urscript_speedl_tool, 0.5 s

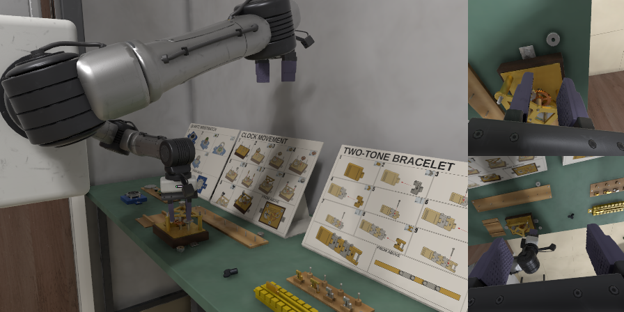R 109 -27 1021, 0 100 0, 54 0 -84, 94. L -152 334 987, 0 100 0, -98 0 -19, 33. Base. Camera 424, 0 17 98, 100 2 0

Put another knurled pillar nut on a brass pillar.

speedl(in_tool([0.000, 0.000, 0.000, 0.00, 0.00, 0.00]), a=5) # right
rq_move(0) # right
speedl(in_tool([0.066, 0.010, 0.083, 0.01, 0.01, -0.66]), a=5) # left
rq_move(166) # left
set_base([0.000, 0.000, 0.000])
